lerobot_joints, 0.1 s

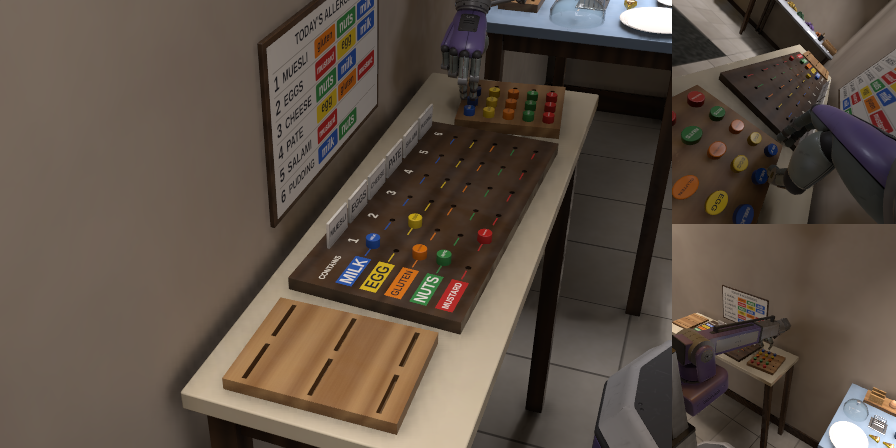R joints 8 81 135 36 -90 -106, 628 26 67, 0 1 -100, -9 100 1, 37, tips 15 21 122, 24 74 123, 6 74 123, -9 31 79, -18 32 70. Torso joints 687. Base. Camera 278 1533 742, 32 -78 -54, -93 -37 -2
{"j1.pos": 8.1, "j2.pos": 80.6, "j3.pos": 135.0, "j4.pos": 36.3, "j5.pos": -90.1, "j6.pos": -106.1, "grip.pos": 40, "thumb_x.pos": 15.2, "thumb_y.pos": 21.3, "thumb_z.pos": 122.1, "index_x.pos": 23.8, "index_y.pos": 73.5, "index_z.pos": 123.0, "middle_x.pos": 6.5, "middle_y.pos": 73.9, "middle_z.pos": 122.8, "ring_x.pos": -8.6, "ring_y.pos": 30.9, "ring_z.pos": 78.5, "little_x.pos": -18.1, "little_y.pos": 32.1, "little_z.pos": 70.3, "t1.pos": 687.4, "forward.pos": 0.0, "left.pos": 0.0, "turn_left.pos": 0.0}

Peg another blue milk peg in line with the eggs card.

{"j1.pos": 12.5, "j2.pos": 80.7, "j3.pos": 150.4, "j4.pos": 34.8, "j5.pos": -93.3, "j6.pos": -110.7, "grip.pos": 41, "thumb_x.pos": 15.3, "thumb_y.pos": 21.7, "thumb_z.pos": 122.1, "index_x.pos": 23.8, "index_y.pos": 73.4, "index_z.pos": 123.0, "middle_x.pos": 6.5, "middle_y.pos": 73.9, "middle_z.pos": 122.7, "ring_x.pos": -8.6, "ring_y.pos": 30.8, "ring_z.pos": 78.0, "little_x.pos": -18.0, "little_y.pos": 32.3, "little_z.pos": 70.9, "t1.pos": 687.3, "forward.pos": 0.0, "left.pos": 0.0, "turn_left.pos": 0.0}
